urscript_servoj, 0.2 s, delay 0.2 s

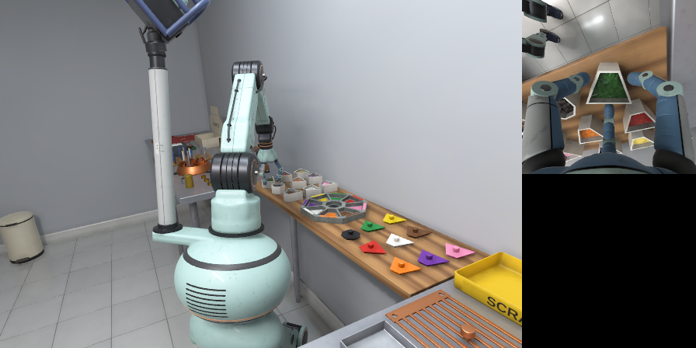R joints -11 30 95 -2 45 18, 498 102 37, 1 1 -100, 99 -10 1, 62, tips 0 -39 146, 34 19 146, -34 19 146. Torso joints 217. Camera -854 -420 512, 88 36 -29, 36 -93 -9
servoj([-0.1906, 0.5217, 1.6547, -0.0362, 0.7847, 0.3150])
rq_move(144)
set_thumb([0.000, -0.039, 0.146])
set_index([0.034, 0.019, 0.146])
set_middle([-0.034, 0.019, 0.146])
set_torso([0.217])

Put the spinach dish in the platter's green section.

servoj([-0.1909, 0.5278, 1.6582, -0.0364, 0.7743, 0.3154])
rq_move(152)
set_thumb([0.000, -0.035, 0.147])
set_index([0.030, 0.017, 0.147])
set_middle([-0.030, 0.017, 0.147])
